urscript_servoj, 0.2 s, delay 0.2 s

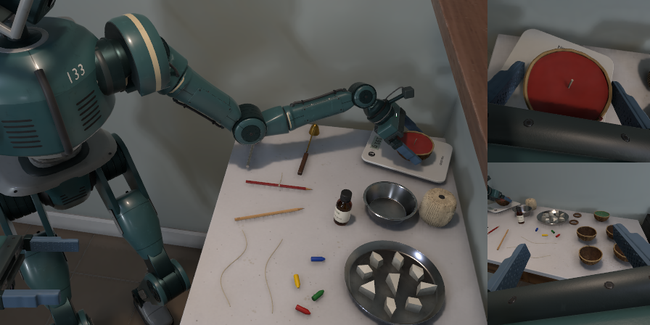R joints 8 22 2 134 -104 64 -42, 418 -102 255, 51 85 -12, 84 -47 27, 110. L joints 25 37 59 60 23 -58 146, 407 802 57, 63 48 -61, 61 -79 0, 110. Torso joints 322. Camera 917 -108 849, -61 42 -67, 57 82 0
servoj([0.1472, 0.3857, 0.0303, 2.3363, -1.8093, 1.1247, -0.7394]) # right
rq_move(0) # right
servoj([0.4280, 0.6458, 1.0298, 1.0450, 0.3941, -1.0037, 2.5527]) # left
rq_move(0) # left
set_torso([0.322])

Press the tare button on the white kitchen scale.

servoj([0.3349, 0.5639, 1.0946, 1.3315, 0.3893, -1.1739, 2.6059]) # left
rq_move(93) # left
